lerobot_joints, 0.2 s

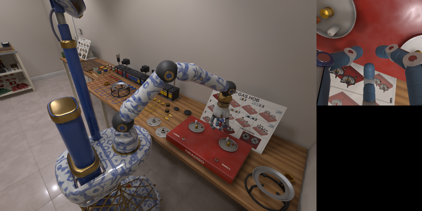R joints 32 34 2 81 -1 65 -123, 520 -265 138, 2 -1 -100, -7 100 -1, 23, tips 0 -19 147, 17 9 147, -17 10 146. Torso joints 528. Base. Camera -168 -584 731, 51 66 -56, 79 -61 1
{"j1.pos": 31.5, "j2.pos": 33.5, "j3.pos": 2.3, "j4.pos": 80.8, "j5.pos": -1.4, "j6.pos": 64.6, "j7.pos": -123.1, "grip.pos": 16, "thumb_x.pos": 0.0, "thumb_y.pos": -19.4, "thumb_z.pos": 146.6, "index_x.pos": 16.9, "index_y.pos": 9.5, "index_z.pos": 146.7, "middle_x.pos": -16.9, "middle_y.pos": 9.7, "middle_z.pos": 146.3, "t1.pos": 528.2, "forward.pos": 0.0, "left.pos": 0.0, "turn_left.pos": 0.0}

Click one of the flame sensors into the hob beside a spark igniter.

{"j1.pos": 26.1, "j2.pos": 26.4, "j3.pos": 1.8, "j4.pos": 92.1, "j5.pos": -1.0, "j6.pos": 60.8, "j7.pos": -111.3, "grip.pos": 16, "thumb_x.pos": 0.0, "thumb_y.pos": -19.1, "thumb_z.pos": 146.5, "index_x.pos": 16.9, "index_y.pos": 9.5, "index_z.pos": 146.7, "middle_x.pos": -16.6, "middle_y.pos": 9.9, "middle_z.pos": 146.5, "t1.pos": 528.2, "forward.pos": 0.0, "left.pos": 0.1, "turn_left.pos": 0.0}
